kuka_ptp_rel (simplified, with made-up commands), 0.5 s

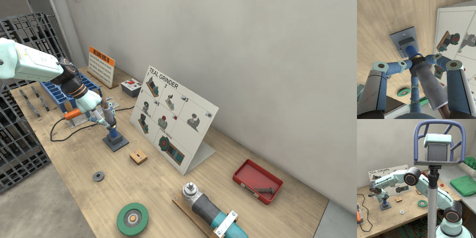R joints -45 44 74 -37 61 109, 488 360 126, 30 -29 -91, 65 -63 42, 38, tips 0 -19 141, 29 12 145, -28 11 145. Torso joints 249. Base. Camera 277 -270 664, 54 53 -66, 71 -70 1

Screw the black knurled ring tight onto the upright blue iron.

PTP_REL {A1 2.02, A2 13.29, A3 -27.57, A4 9.84, A5 23.77, A6 20.43}
GRIP(24.3)
SET_thumb({thumb_x 0.0, thumb_y -11.6, thumb_z 5.4})
SET_index({index_x 32.9, index_y 10.2, index_z 22.6})
SET_middle({middle_x -33.4, middle_y 11.0, middle_z 22.0})
